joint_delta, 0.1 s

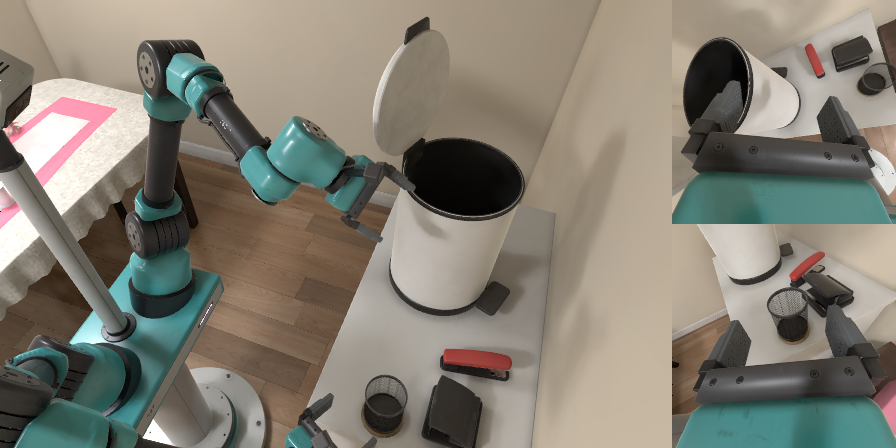R joints 6 26 120 -86 -52 -151, 649 -164 1100, 48 86 -20, 87 -49 0, 94. L joints -31 13 100 -67 43 26, 641 122 1352, 81 6 -59, -34 -77 -54, 94. Camera 721 -451 1941, -20 64 -74, 96 29 -1

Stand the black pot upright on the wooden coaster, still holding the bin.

R500500500500500500500 L496500501500503502500
